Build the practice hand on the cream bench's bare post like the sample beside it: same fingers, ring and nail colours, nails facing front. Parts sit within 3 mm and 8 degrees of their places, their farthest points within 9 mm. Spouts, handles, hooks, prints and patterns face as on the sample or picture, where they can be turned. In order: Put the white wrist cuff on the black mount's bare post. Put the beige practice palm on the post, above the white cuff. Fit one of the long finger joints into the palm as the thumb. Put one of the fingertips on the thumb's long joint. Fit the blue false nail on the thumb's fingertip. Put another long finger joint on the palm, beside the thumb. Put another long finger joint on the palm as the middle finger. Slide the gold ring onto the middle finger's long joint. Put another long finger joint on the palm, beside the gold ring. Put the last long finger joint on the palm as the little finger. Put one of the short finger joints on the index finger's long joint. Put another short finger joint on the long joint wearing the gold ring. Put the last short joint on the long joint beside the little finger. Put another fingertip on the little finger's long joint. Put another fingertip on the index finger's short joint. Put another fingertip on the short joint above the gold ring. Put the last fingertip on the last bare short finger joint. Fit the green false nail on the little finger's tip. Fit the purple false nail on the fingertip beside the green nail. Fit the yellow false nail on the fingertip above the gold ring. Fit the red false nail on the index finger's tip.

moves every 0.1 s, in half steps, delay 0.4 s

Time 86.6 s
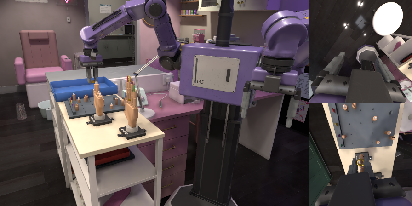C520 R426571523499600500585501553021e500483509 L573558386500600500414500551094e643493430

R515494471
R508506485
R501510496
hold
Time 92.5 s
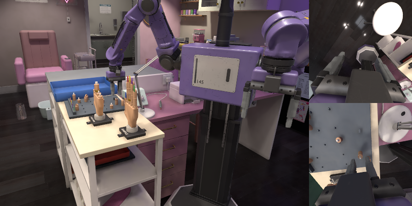C520 R449598554500600499588500547030e494480522 L573558386500600500414500551094e644493430

R499540501
R500524500
hold
hold
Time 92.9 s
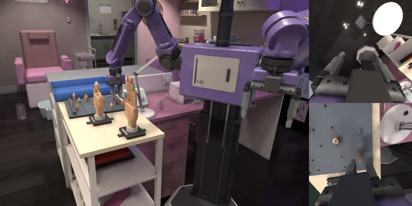C520 R449604554501600500588499548030e490481524 L573558386500600500414500551094e644493430

R500500500
hold
R500500500500500500470
hold
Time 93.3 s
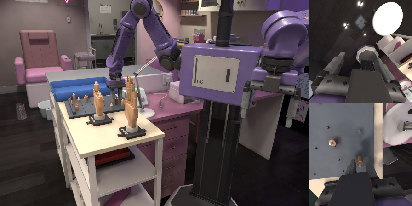C520 R449608554501600500588499548030e486483525 L573558386500600500414500551094e644493430

hold
hold
R500494500
R500486500
R500464500
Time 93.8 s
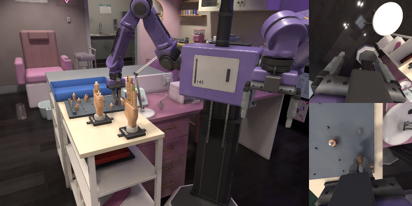C520 R449608554501600500588499548016e486483525 L573558386500600500414500551094e644493430

R500436497
R497410489
R494392473
R492386455
R486386437
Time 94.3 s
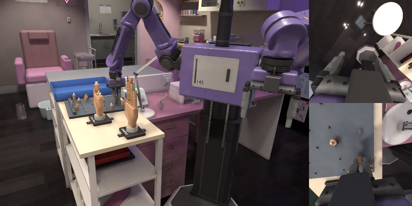C520 R449606554501600500588499548016e487483524 L572558386500600500414500551094e644493430

R483388423500500500500
R481390416
R481392413e573504466
R481392410
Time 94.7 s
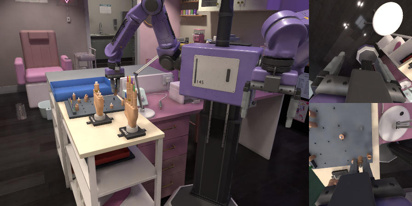C520 R448591551500600500588500548016e500479518 L573558386500600500414500551094e643493430

R480402405
R477420397
R475444387
R473468377e500504492
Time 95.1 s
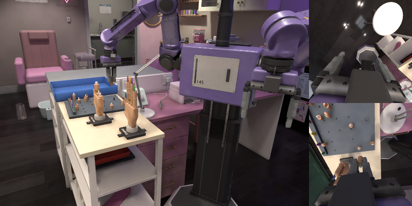C520 R445573539500600500588500548016e514479511 L573558386500600500414500551094e643493430

R473494380e488506489
R475518392
R481538419
R487552448
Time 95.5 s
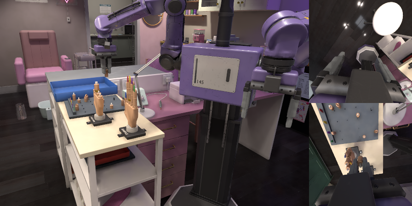C520 R442560523500600501588500548016e521480508 L573558386500600500414500551094e644493430

R494552473
R498540490
R500526497
hold
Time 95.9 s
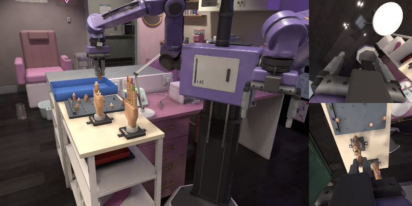C520 R438560506500600501588499548016e519481505 L573558386500600500414500551094e644493430

hold
hold
hold
R500508500
